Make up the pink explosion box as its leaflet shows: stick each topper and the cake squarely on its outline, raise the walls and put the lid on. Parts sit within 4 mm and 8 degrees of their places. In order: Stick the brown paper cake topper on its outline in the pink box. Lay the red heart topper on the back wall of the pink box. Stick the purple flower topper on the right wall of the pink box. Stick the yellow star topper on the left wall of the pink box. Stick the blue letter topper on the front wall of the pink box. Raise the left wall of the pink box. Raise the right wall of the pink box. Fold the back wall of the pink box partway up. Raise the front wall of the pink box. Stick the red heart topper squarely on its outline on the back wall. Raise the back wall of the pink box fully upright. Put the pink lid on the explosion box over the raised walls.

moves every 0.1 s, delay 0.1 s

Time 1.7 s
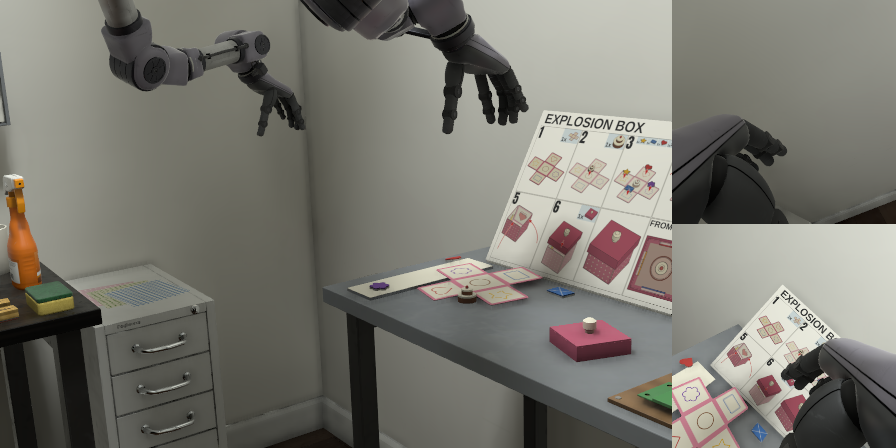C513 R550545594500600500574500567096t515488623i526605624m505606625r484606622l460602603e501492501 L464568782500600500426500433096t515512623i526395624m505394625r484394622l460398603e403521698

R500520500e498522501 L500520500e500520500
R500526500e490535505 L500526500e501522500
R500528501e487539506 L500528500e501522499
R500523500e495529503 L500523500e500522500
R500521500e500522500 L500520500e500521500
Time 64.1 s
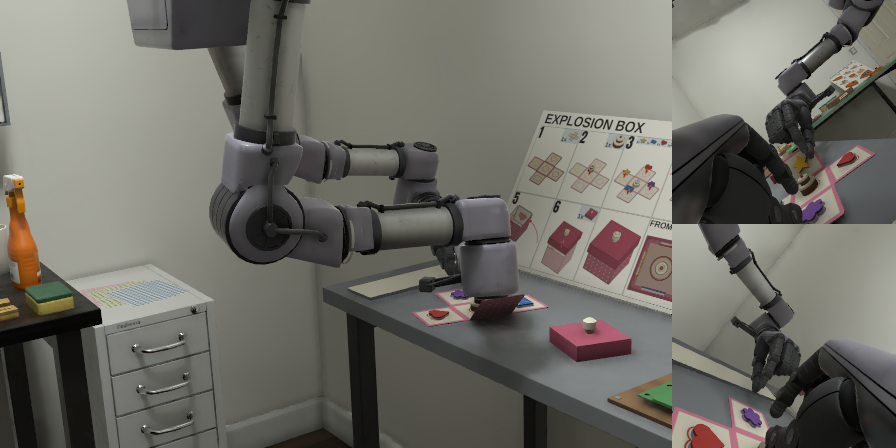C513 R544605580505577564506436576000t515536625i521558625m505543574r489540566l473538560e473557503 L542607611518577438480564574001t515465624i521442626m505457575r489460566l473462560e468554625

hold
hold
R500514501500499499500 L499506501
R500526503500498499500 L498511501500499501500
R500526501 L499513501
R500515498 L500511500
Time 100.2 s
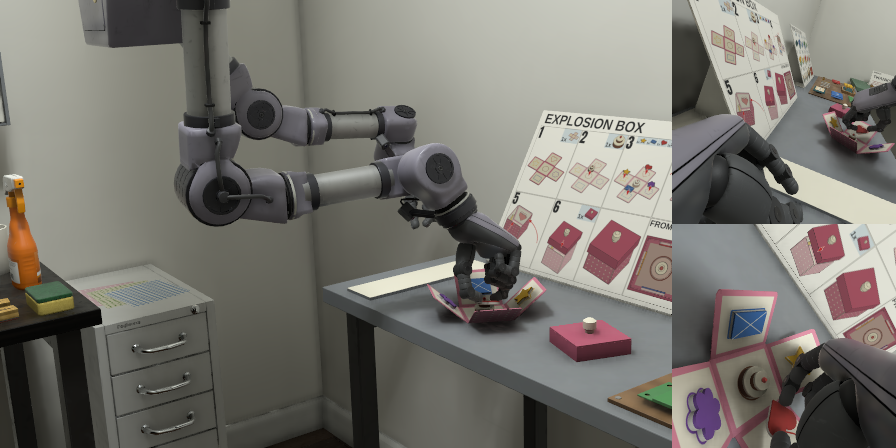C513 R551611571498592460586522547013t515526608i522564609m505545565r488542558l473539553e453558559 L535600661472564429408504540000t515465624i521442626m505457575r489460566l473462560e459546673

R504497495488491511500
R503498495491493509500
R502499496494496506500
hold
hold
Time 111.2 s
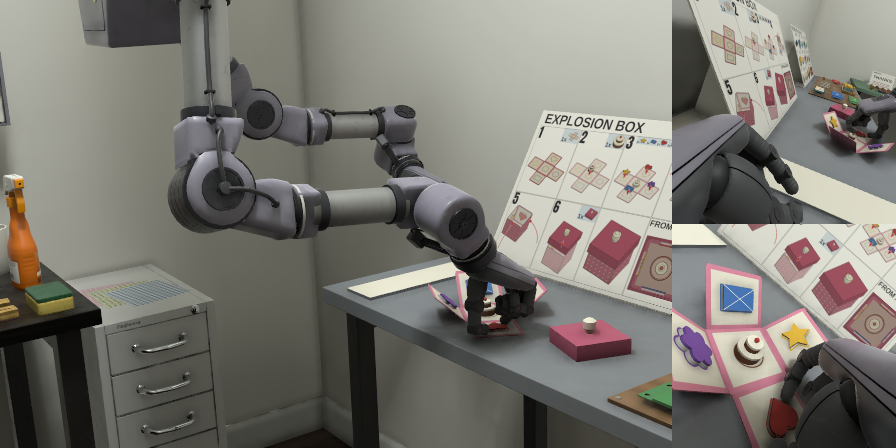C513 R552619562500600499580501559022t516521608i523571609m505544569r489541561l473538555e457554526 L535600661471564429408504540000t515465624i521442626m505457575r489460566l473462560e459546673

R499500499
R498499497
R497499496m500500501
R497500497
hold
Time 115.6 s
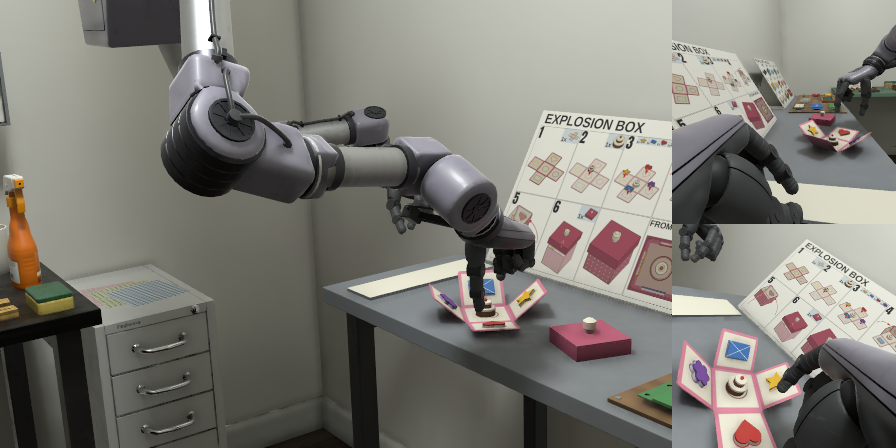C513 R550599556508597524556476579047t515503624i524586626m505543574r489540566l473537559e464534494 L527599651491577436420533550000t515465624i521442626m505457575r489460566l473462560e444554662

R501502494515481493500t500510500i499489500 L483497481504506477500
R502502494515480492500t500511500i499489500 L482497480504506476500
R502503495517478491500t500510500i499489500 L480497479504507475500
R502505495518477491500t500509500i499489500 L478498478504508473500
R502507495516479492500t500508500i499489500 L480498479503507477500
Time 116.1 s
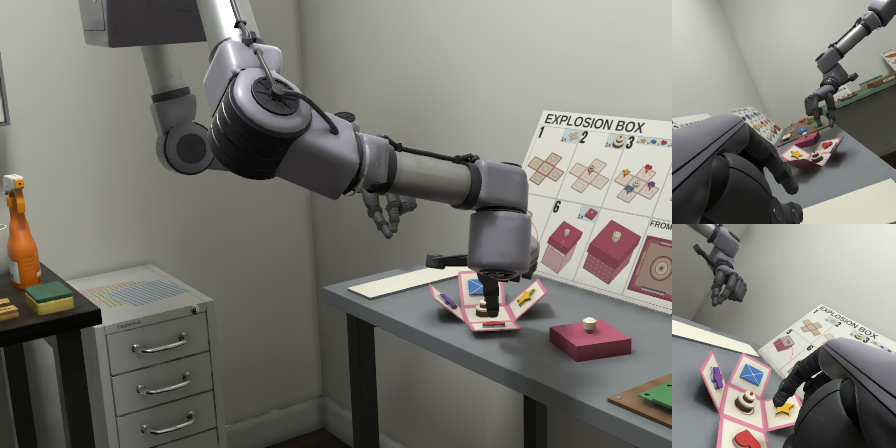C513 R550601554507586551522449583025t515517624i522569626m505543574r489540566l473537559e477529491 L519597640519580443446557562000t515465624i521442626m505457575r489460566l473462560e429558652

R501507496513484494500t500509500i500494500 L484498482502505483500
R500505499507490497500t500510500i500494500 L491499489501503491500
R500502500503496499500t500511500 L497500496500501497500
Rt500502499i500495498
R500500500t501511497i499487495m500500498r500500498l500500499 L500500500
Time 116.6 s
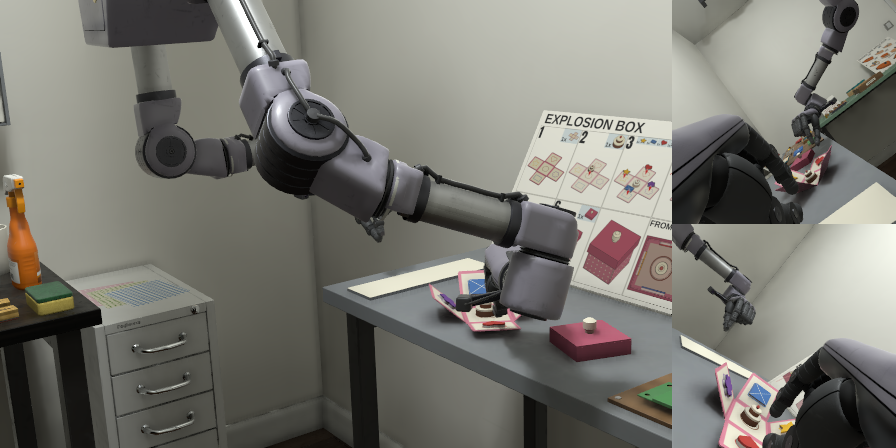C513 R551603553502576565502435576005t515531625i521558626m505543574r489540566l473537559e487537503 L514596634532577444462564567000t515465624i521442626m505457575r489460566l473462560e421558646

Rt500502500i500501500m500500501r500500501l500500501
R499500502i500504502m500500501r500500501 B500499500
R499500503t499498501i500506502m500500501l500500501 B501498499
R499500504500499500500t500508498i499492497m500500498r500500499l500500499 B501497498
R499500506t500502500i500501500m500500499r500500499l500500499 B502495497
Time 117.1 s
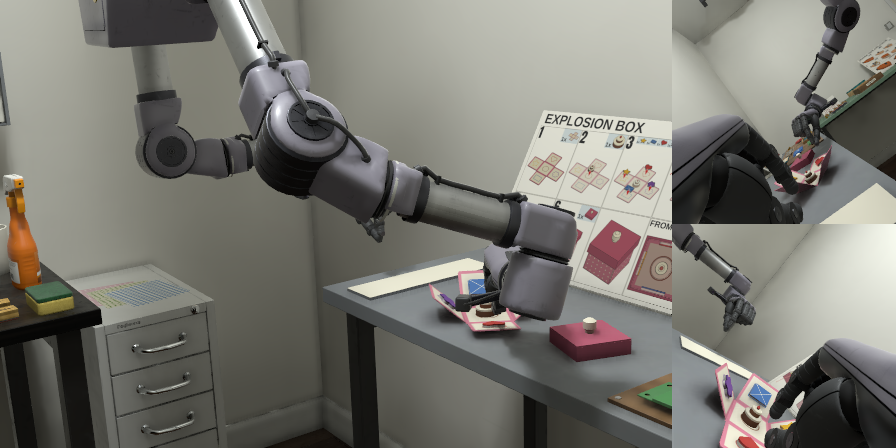C513 R550603554501576564502436576001t515534624i521557625m505543574r489540566l473537560e487537503 L514597634532577444462564567000t515465624i521442626m505457575r489460566l473462560e421558646

R497500508r500501500 B502494496
R496500509500499500500m500500501r500500501l500500501 B503493495
R496500511 B503492494
R496500514500499500500 B503490493
R495500514500498500500 B504489493
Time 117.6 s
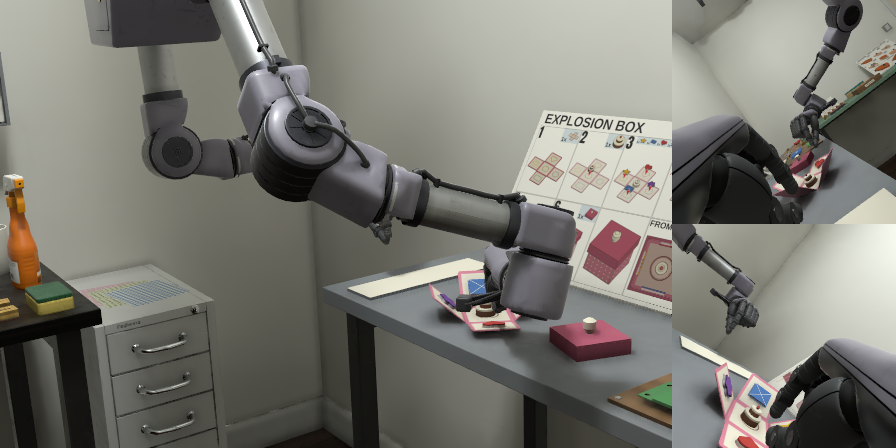C513 R551603554502576565502435576000t515536624i521558625m505543574r489540566l473537560e486538500 L517597630531577444463564567000t515465624i521442626m505457575r489460566l473462560e424558644

R494500515 B504488492
R494500518500498500500 B505487492
R494500518 B505487491
R493500519500498500500 B505486491
R493500520500498500500 B505485490
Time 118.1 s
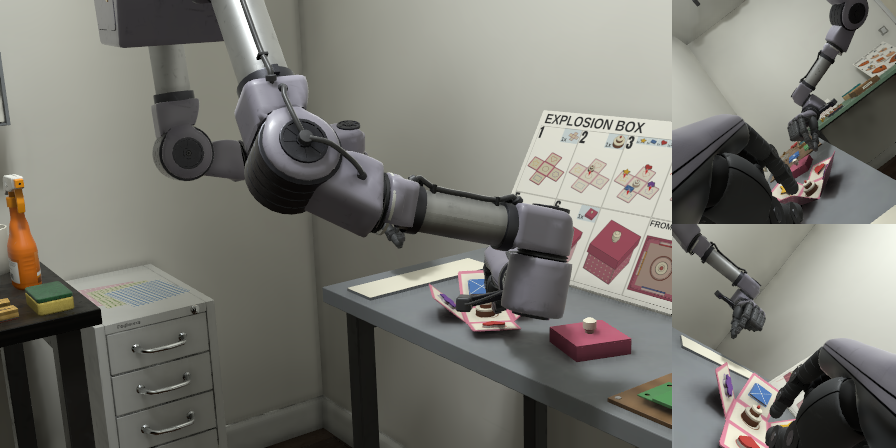C513 R551603554502577564502436577000t515536624i521558625m505543574r489540566l473537560e485541496 L523597622529577443465564568000t515465624i521442626m505457575r489460566l473462560e430558639

R492500521500498500500 B506484489
R493499521500498500500 B506484489
R493499522500498500500 B506484489
R492500522500498500500 B506483489
R492501522500498500500 B506483489
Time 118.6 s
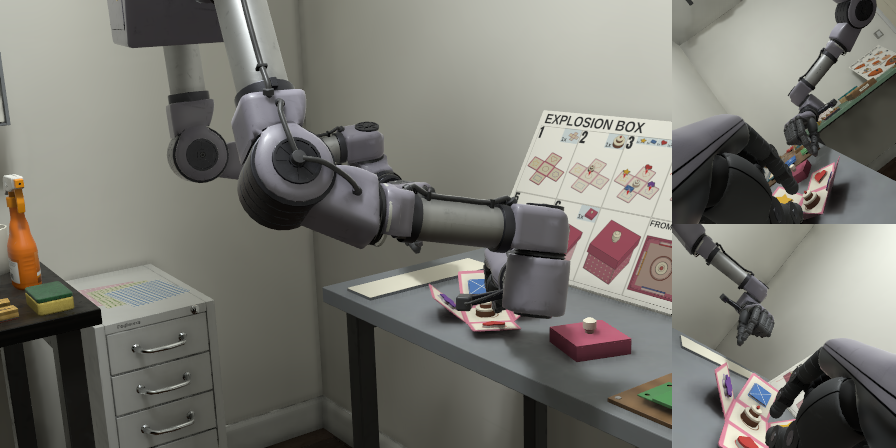C513 R550603554502577564502436577000t515536624i521558625m505543574r489540566l473537560e483544492 L529597612527577442468564570000t515465624i521442626m505457575r489460566l473462560e437558632

R493500522500497500500 B506483489
R492500523 B506484489
R492500523500498500500 B506484489
R492500521500498500500 B506484489
R493500521500497500500 B505484489
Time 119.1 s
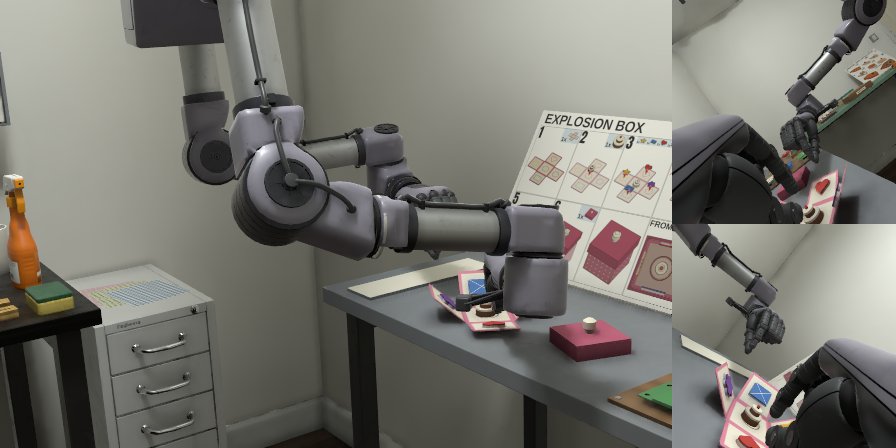C513 R550603554501577564502436577000t515536624i521558625m505543574r489540566l473537560e481549490 L536597601524577441471564571000t515465624i521442626m505457575r489460566l473462560e445558625

R493500519 B505485490
R493500519500498500500 B505486491
R493500518 B505486491
R495499517500498500500 B505487491
R495500516 B505488492
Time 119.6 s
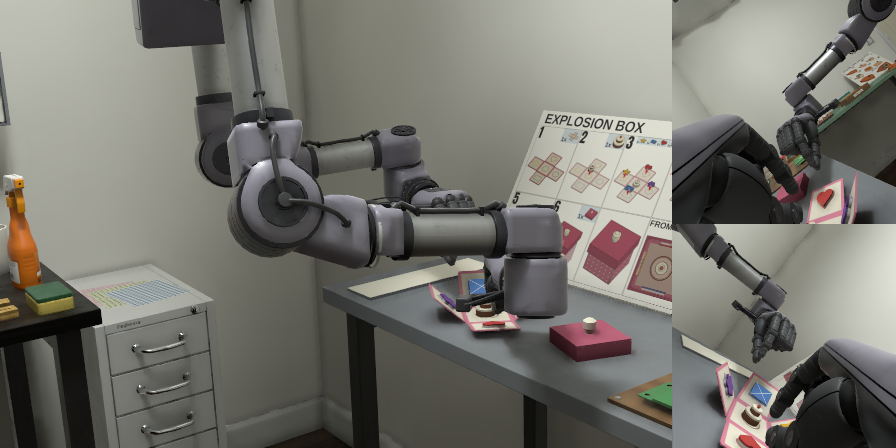C513 R550603553502577564502436577000t515536624i521558625m505543574r489540566l473537560e479552489 L541597591522577440473564572000t515465624i521442626m505457575r489460566l473462560e451558619

R496500514500498500500 B504490493
R496500513 B503491494
R495500511 B503492494
R496500509500499500500 B502493495
R498500508 B502494496
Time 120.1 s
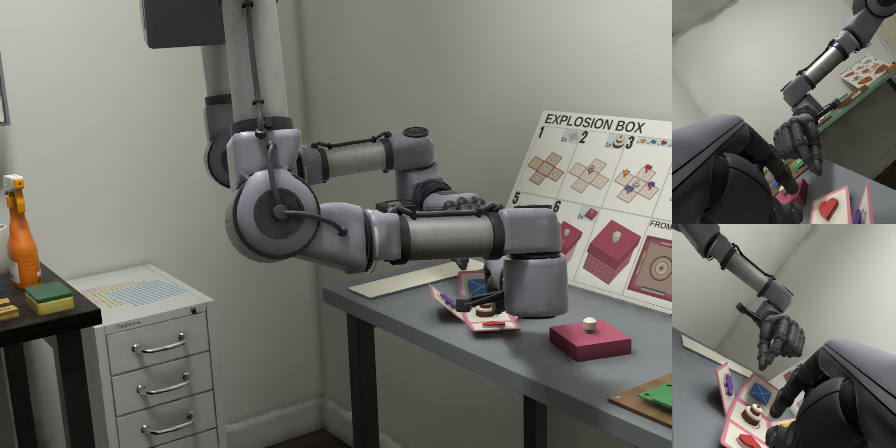C513 R550603553502577564502436577000t515536624i521558625m505543574r489540566l473537560e478554489 L544597585521577439475564572000t515465624i521442626m505457575r489460566l473462560e455558614

R498500506 B502496498
R499500503 B501497498
R500500502
R499500501
hold
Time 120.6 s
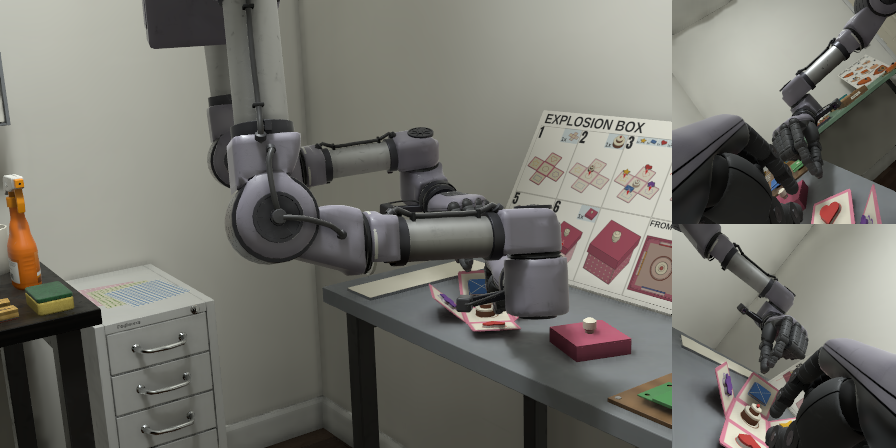C513 R551603553502577564502436577000t515536624i521558625m505543574r489540566l473537560e478555490 L545597583520577439476564573000t515465624i521442626m505457575r489460566l473462560e457558612

hold
hold
R500501500 L500503500
R500505499 L500517500
R500510499 L499533500
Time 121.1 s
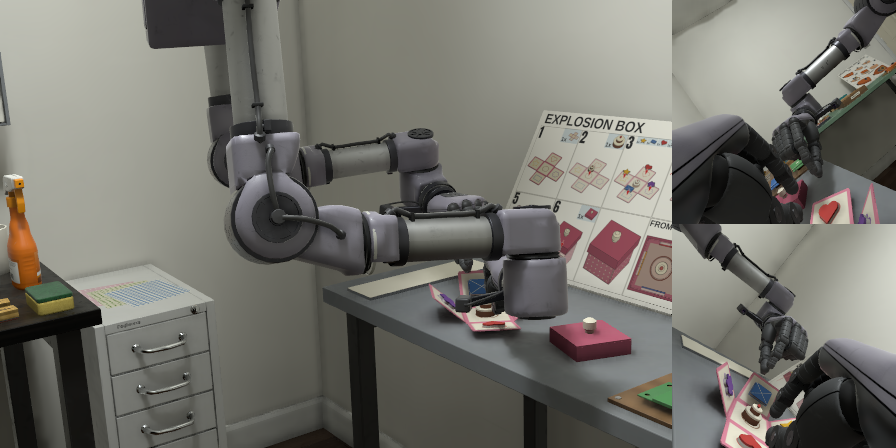C513 R550603553502577564502436577000t515536624i521558625m505543574r489540566l473537560e478555490 L545598583520577439476564573000t515465624i521442626m505457575r489460566l473462560e457558612

R500514498 L499538500
R500515499 L500535500
R500513499 L500525502
R500511501500499500500 L499514503
R500508505 L499506503
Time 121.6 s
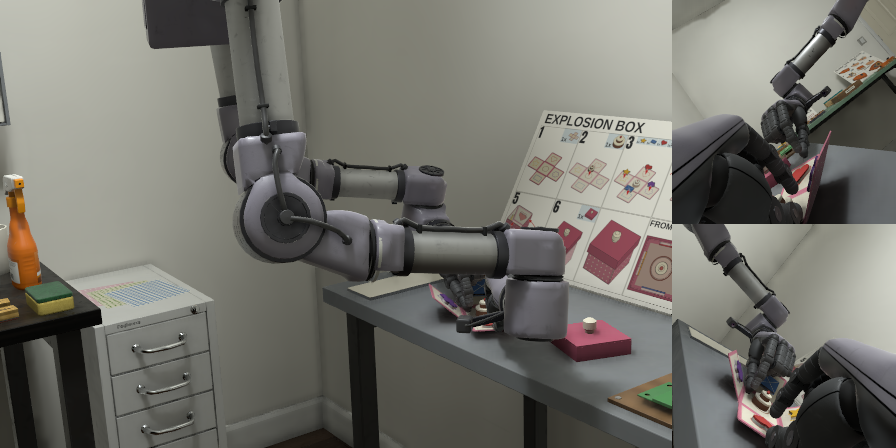C513 R550610553502577564502436576000t515536624i521558625m505543574r489540566l473537560e480556492 L545613583520576439476565572000t516463624i521442626m505457575r489460566l473462560e461558616

R501503510 Lt499504501
R500496509 Lt499506502
R500490507 Lt498508502
R500487505t500501500 Lt498509502
R500487507 L499502499t498510503
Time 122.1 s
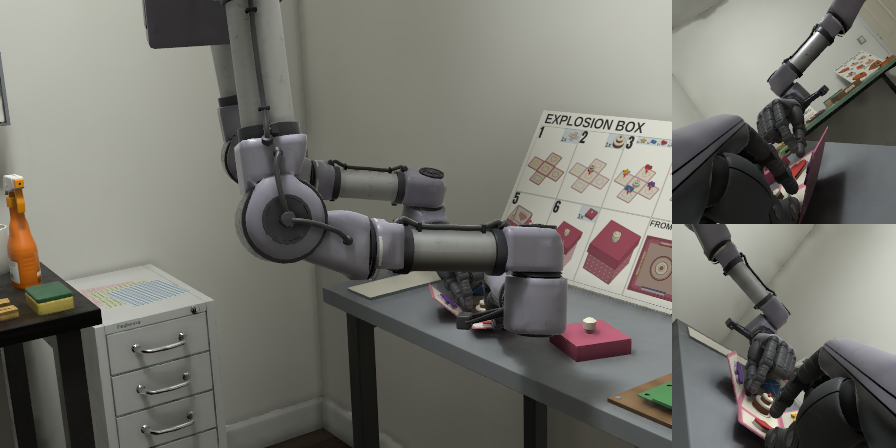C513 R551609556501577564502436577002t515534625i521558625m505543574r489540566l473537560e480556494 L545614584521576439476565572000t516460623i521442626m505457575r489460566l473462560e462558617

R500487510 Lt498510503
R500487512t500503499 Lt498511503
R500488514t501504499 Lt498512503
R500489516 Lt498513503
R500492516t501502500 Lt498514503
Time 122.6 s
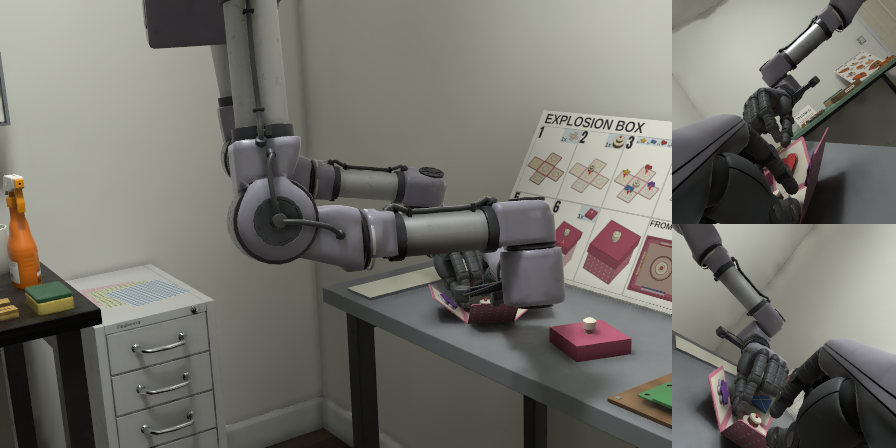C513 R551602561501577564502436577000t515537624i521558625m505543574r489540566l473537560e478557496 L545614584521576439476564572000t516460623i521442626m505457575r489460566l473462560e461558617

R500494517
R500496518t500497501 Lt497515503
R500498518 Lt497516503
R500499517t500494502 Lt497517503
R500500516t500495501 Lt497518503
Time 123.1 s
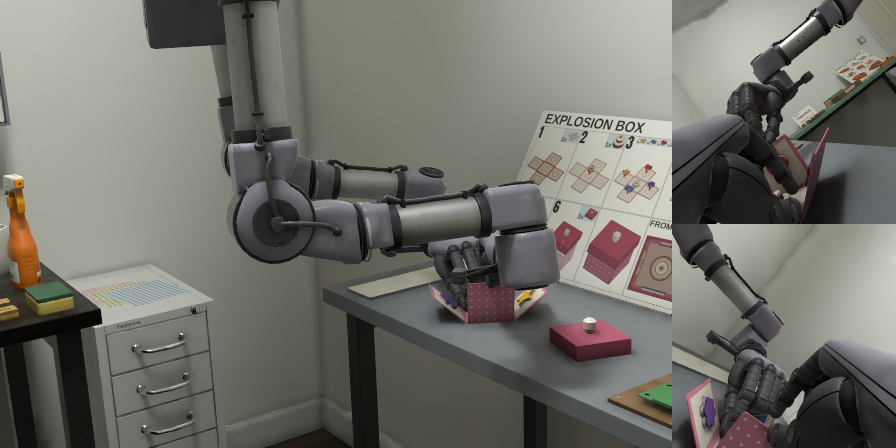C513 R551599569501577564502436577000t515537624i521558625m505543574r489540566l473537560e477558504 L545614584521576439476565572000t516461624i521442626m505457575r489460566l473462560e461558617

R500501516t500498500
R500501515 Lt496519503
R500494507t500501500 L499502499t496519503
R500486497 L500500498t496520503
R499485487 L500498498t496520503
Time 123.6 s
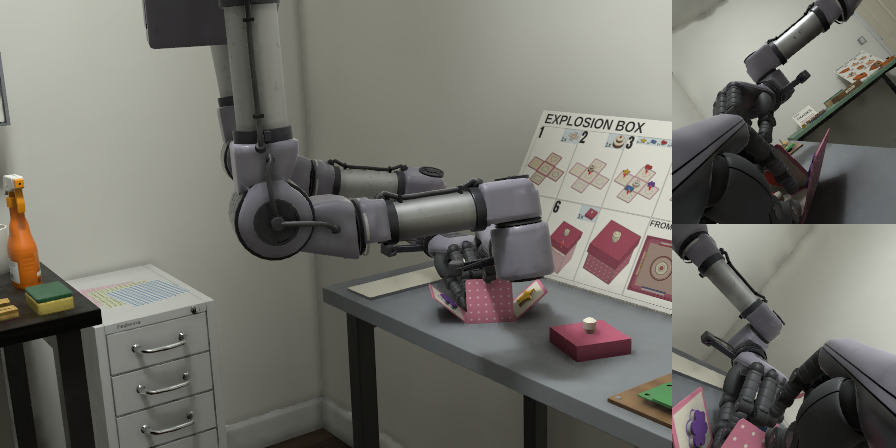C513 R551597575501577564502436576001t515534624i521558625m505543574r489540566l473537560e476559511 L545613583521576439476565572000t516463624i521442626m505457575r489460566l473462560e461558617

R500488482499501501500 L500495499501499501500
R506492482497504510500 L503483502501498507500
R513495484494507520500 L508471506501497514500
R523499481492509527500 L518465513501495521500t500499500
R529502475490510529500 L526469517501494526500t502487498
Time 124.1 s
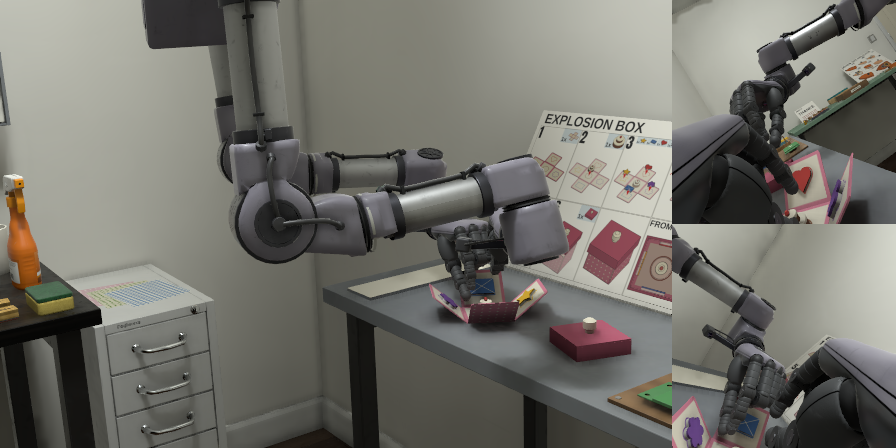C513 R554593567491580559518443580000t515535625i521558625m505543574r489540566l473537560e478558504 L547605585512579440465560572016t512481627i521442626m505457575r489460566l473462560e460558615

R533504469490510529500 L530478521500494528500t503485498
R535505467490510529500 L532484524501493528500
R537507466490510529500 L533491526501493528500t501495499
R536508467490510529500 L533497524501493528500
R533509469489510530500 L531504523501494528500
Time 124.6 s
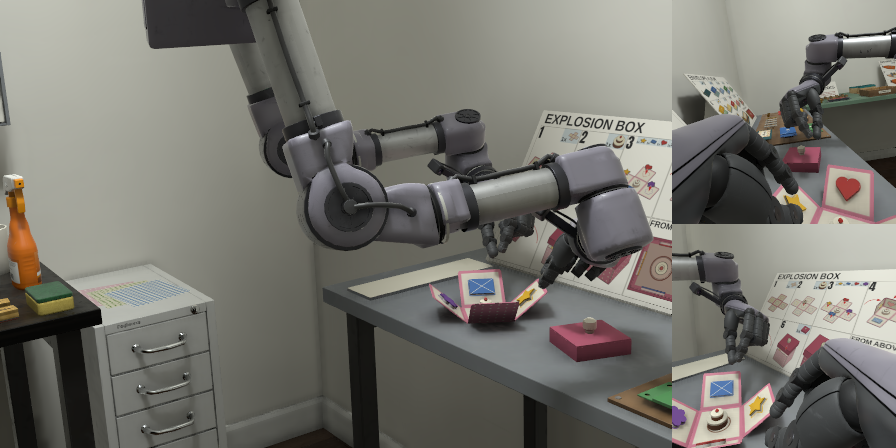C513 R570596551458577549554478581000t515535625i521558625m505543574r489540566l473537560e497555498 L561596596480577439433534566001t515465625i521442626m505457575r489460566l473462560e477556622

R528509474490509529500 L526508520501494527500
R519508481491508524500 L517511514501495522500
R512507488493506518500 L510511509502496516500
R504505495496503510500 L503508503501498508500
hold
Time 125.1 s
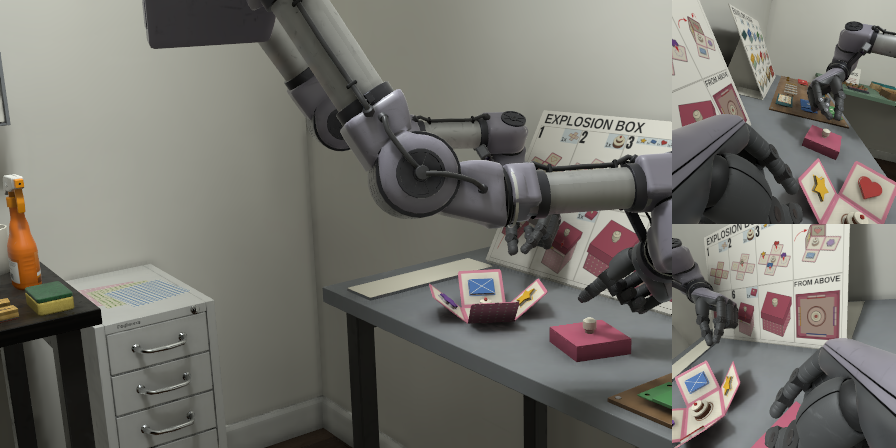C513 R581599540435561546566516573000t515535625i521558625m505543574r489540566l473537560e518547500 L570600604457564437420504559000t515465624i521442626m505457575r489460566l473462560e498547630

R499500500499500500500
R500500500
R501501500t500498500i500502500 Lt500502500i500498500
R501504500t500495500i501505500 L501500500t500506500i500494500
R500507500t500491500i501508500 Lt500509500i501491500
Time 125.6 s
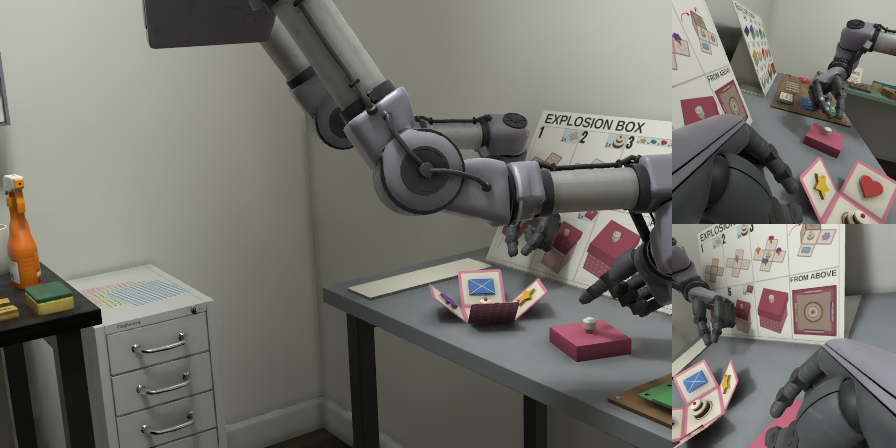C513 R581599540435561545566518573002t515534625i521559625m505543574r489540566l473537560e519546501 L570600604457564437419504559001t515466624i521441625m505457575r489460566l473462560e499546631

R501511501t500490500i501510500 L501500499501499500500t500511500i501490500
R501514501 L500500499t500511500i501489500
R501514501 Lt500511500i501489500
R500515500 Lt500511500i501489500
R501513500500499499500t500499500 Lt500511500i501489500
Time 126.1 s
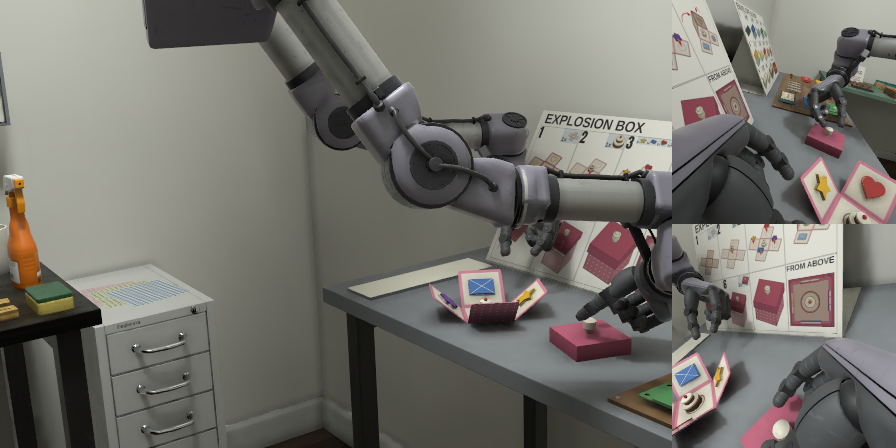C513 R581606541434561545566518573018t515524625i522570625m505543574r489540566l473537560e522545503 L570600604457565437419503558025t515482624i523425626m505457575r489460566l473462560e498546630

R500510500 L500500499t500511500i501489500
R500506500 Lt500509500i501492500
hold
Li500498500
hold
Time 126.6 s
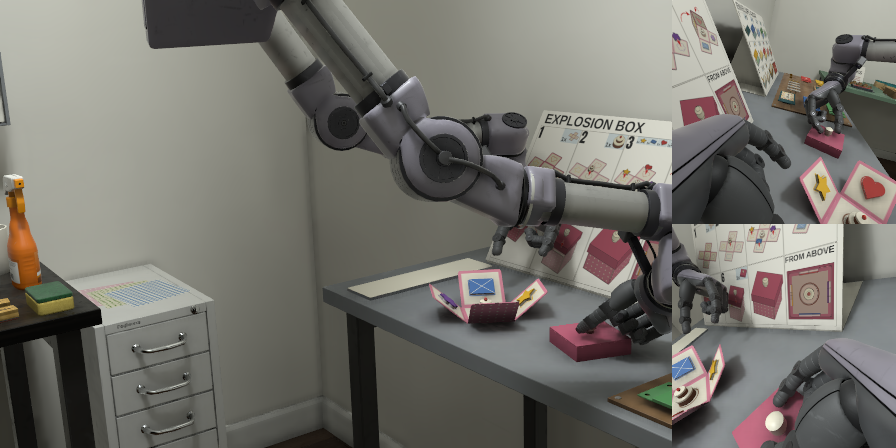C513 R581609541435561545566517573019t515523624i523570625m505543574r489540566l473537560e525544504 L570600604457565437419503559046t515496624i524412626m505457575r489460566l473462560e498546630

R500500500t500502500i500499500
Rt500506500i500496500
hold
Rt500505500i500496500
Rt500505500i500496500
Rt500504500i500496500
Rt500504500i500496500
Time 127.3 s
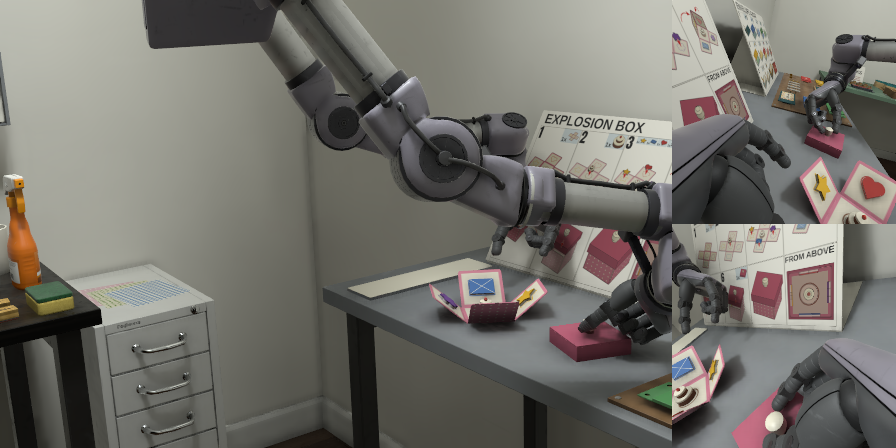C513 R581609541435561545566517573009t515530625i522565625m505543574r489540566l473537560e525544504 L570600604457565437419503559046t515496624i524412626m505457575r489460566l473462560e498546630

Rt500505500i500496500
Rt500503499i500497499
Rt501510497i499490497m500500498r500500498l500500498
Rt502517493i499484493m500500497r500500497l500500497
Rt502519493i498482493m500500497r500500497
R499498501t503519493i499481492m500500497r500500497l500500497
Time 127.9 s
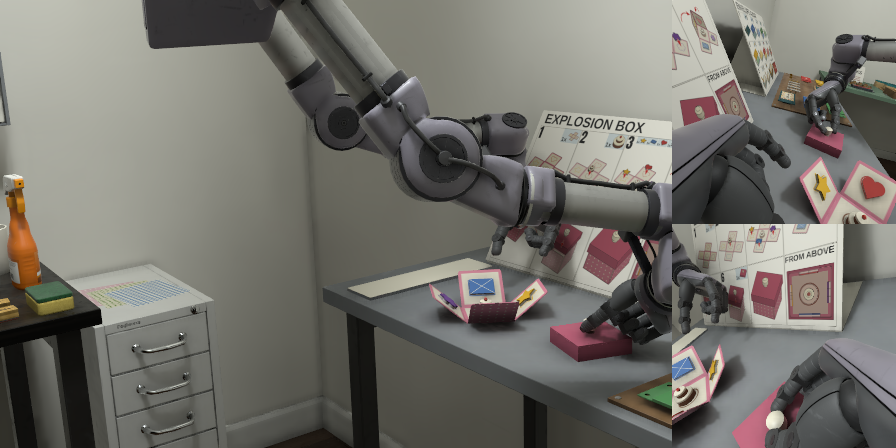C513 R581609541435561545566517573003t515534624i522561625m505543572r489540565l473537558e525544504 L570600604457565437419503559046t515496624i524412626m505457575r489460566l473462560e498546630

R493485504m500500497r500500497
R484471508500501499500m500500497r500500497l500500498
R471466512504503496500m500500497r500500497l500500498
R460467517510505493500
R453472520513506491500m500500497r500501497l500501498
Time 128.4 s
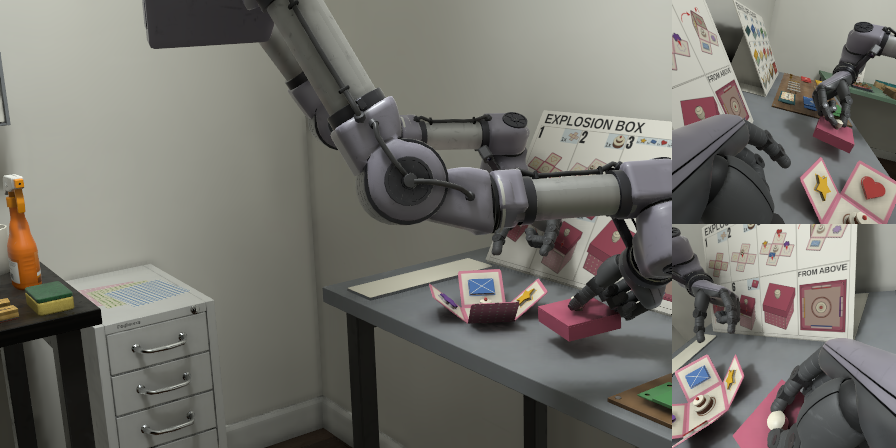C513 R576600543437563546568514572003t513535624i522560625m505544568r489540560l473537555e511550500 L570600604457565437419503559046t515496624i524412626m505457575r489460566l473462560e498546630

R451475522514506491500
R450480523514506490500t505519494m500500497r500501498l500501498
R449485524514506490500
R447493524516507489500t506519493m500501498r500501499l500501499
R449501523517508488500
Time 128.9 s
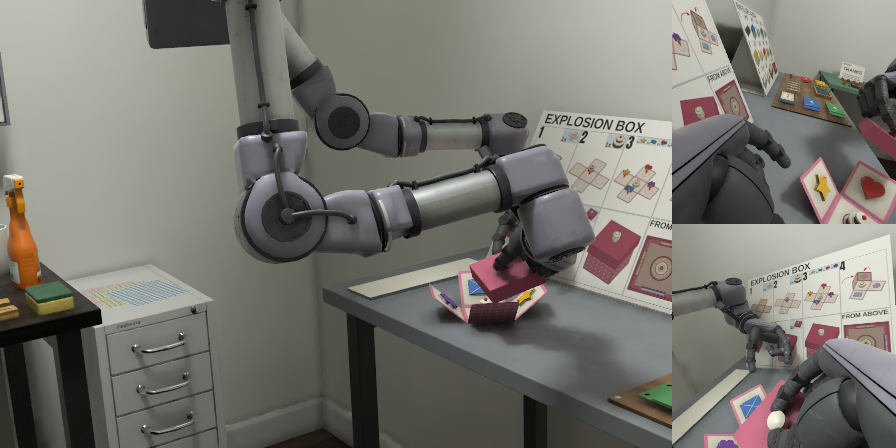C513 R551588554454560566575486565002t513535624i522561625m505544564r488541557l473539552e477555490 L570600604457565437419503559046t515496624i524412626m505457575r489460566l473462560e498546630

R460512517515508488500
R475518510512506491500r500501499l500501499
R490514505507503495500
L501500500
R500501500
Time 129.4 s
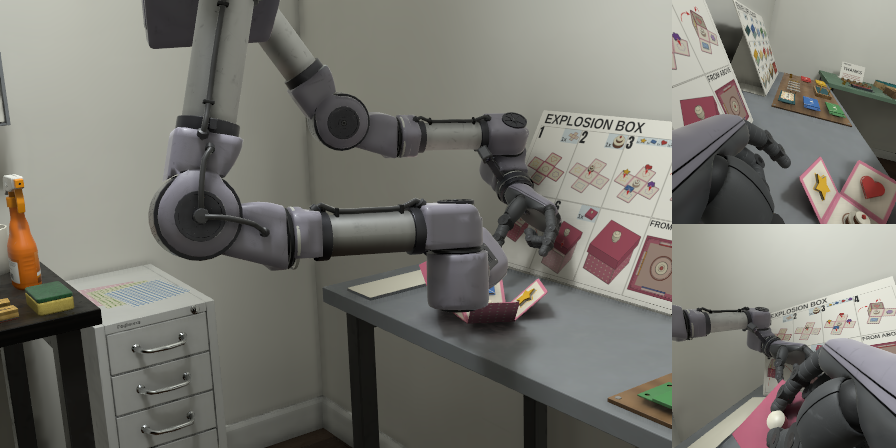C513 R534592562471549582577461551003t514535624i522561625m505545563r488543555l472540551e457553491 L570600604457565437419503559046t515496624i524412626m505457575r489460566l473462560e498546630

hold
L500500500500499500500
R501500500 L501500500 B499501498
R502500499500499500500 L501500501500499500500 B498504496
R504500499500498500500 L502500501500499500500 B497506492
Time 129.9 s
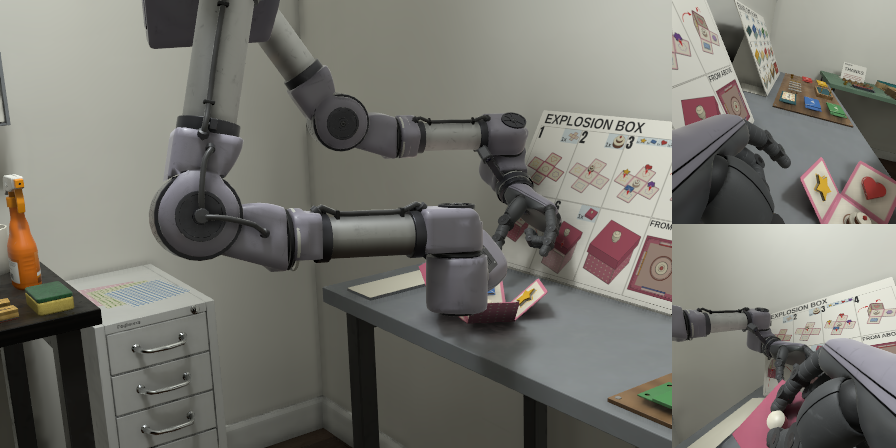C513 R534593562471549582577460550003t514535624i522561625m505545563r488543555l472540551e457553491 L570600604458565437419503558046t515496624i524412626m505457575r489460566l473462560e498547630

R506500499500498500500 L502500502500498500500 B497508489
R508500498500498500500 L504500501500497500500 B496510487
R510500496500497500500 L504500500500497500500 B495513485
R509500498500496500500 L504500502500497500500 B494514483
R510500497500496500500 L504500502500496500500 B493514482
